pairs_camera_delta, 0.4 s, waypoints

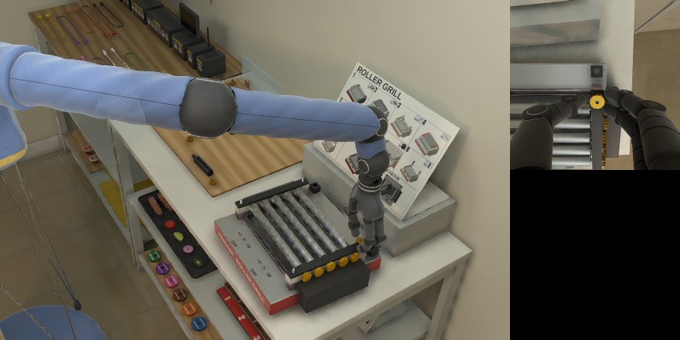R 285 181 1588, 0 77 63, 40 58 -71, 29, tips 0 -27 177, 15 25 178, -15 25 178. Base. Camera 2160, 0 -78 -63

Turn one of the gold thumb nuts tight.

position x=-1 y=+0 z=+1 rotation rx=-1.4 ry=+1.6 rz=+0.4 grip=-14 thumb thumb_x=+0 thumb_y=+8 thumb_z=+0 index index_x=+0 index_y=-8 index_z=+0 middle middle_x=+0 middle_y=-6 middle_z=+0 | base forward=+0 left=+0 turn_left=+0.0
